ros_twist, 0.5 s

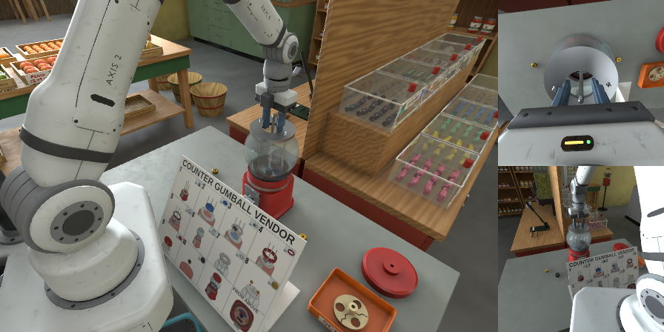R 548 232 317, 0 1 -100, 34 -94 -1, 40. Base. Camera 191 -361 722, 34 70 -63, 91 -42 2

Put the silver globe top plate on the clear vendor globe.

twist: {linear: {x: 0.001, y: 0.000, z: -0.007}, angular: {x: -0.01, y: 0.00, z: -0.01}}
gripper: {position: 0.030}
cmd_vel: {linear: {x: 0.000, y: 0.000}, angular: {z: 0.000}}
